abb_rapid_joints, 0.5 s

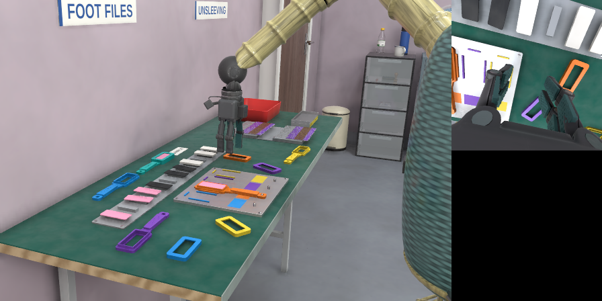R joints 135 31 19 103 -50 -47 27, 748 -310 82, 0 1 -100, 5 -100 -1, 60. Torso joints 535. Camera 108 985 503, 43 -85 -29, -89 -46 3
MoveAbsJ [135.2,30.6,18.6,102.6,-49.8,-47.3,27.5], vmax, fine, tool0;
g_MoveTo 60.4;
Set_torso [534.6];

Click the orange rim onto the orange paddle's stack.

MoveAbsJ [133.9,36.4,15.4,95.6,-49.8,-50.1,19.8], vmax, fine, tool0;
